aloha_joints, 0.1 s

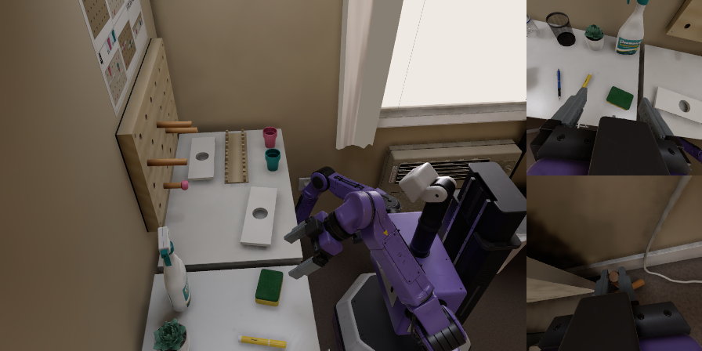R joints 95 48 9 84 35 59 -30, 384 -623 138, 5 -74 -67, -100 0 -7, 18. L joints 159 27 76 63 -29 -119 75, 491 185 953, 71 0 -71, 0 -100 0, 94. Torso joints 194. Base. Camera 586 750 1723, -4 -74 -67, -100 6 -2
[2.772, 0.464, 1.319, 1.093, -0.509, -2.083, 1.309, 1.00, 1.651, 0.834, 0.155, 1.475, 0.616, 1.032, -0.524, 0.19, 0.194, 0.000, 0.000, 0.000]

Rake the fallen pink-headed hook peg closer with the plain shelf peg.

[2.773, 0.464, 1.319, 1.093, -0.509, -2.083, 1.309, 1.00, 1.667, 0.822, 0.152, 1.503, 0.631, 1.046, -0.544, 0.00, 0.194, 0.000, 0.000, 0.000]
